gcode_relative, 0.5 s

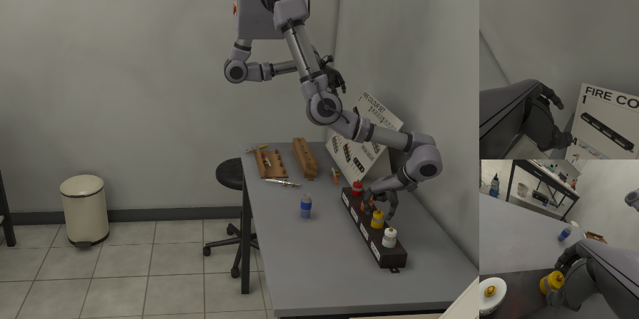R 325 -434 91, 0 0 -100, -77 64 0, 44, tips 15 17 124, 23 76 125, 5 76 125, -11 40 66, -27 38 59. L 388 301 253, 36 -30 -88, -64 -77 0, 28, tips 15 -17 125, 23 -76 126, 5 -43 74, -11 -40 66, -27 -38 59. Base. Camera -201 -1620 826, 8 91 -42, 100 -8 1

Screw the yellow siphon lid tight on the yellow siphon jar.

T1 G91 G1 X0.0 Y0.0 Z0.0 A0.0 B0.0 C0.0 S27.2
T1 M100 (thumb) 0.0 4.9 0.0
T1 M100 (index) -0.4 -5.5 0.0
T1 M100 (middle) 0.0 -7.5 0.0
T2 G91 G1 X0.0 Y0.0 Z0.0 A0.0 B0.0 C0.0 S27.8
